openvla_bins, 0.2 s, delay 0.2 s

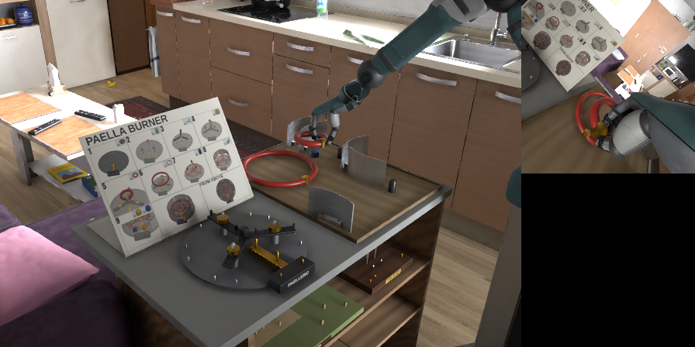R 176 -93 1447, -1 89 46, -82 -27 51, 13, tips 15 33 124, 22 63 125, 7 60 124. Base. Camera 751, 1 -89 -46

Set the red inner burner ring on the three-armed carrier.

128 128 128 128 128 128 1 128 128 128 128 128 128 128 128 128 175 128 127
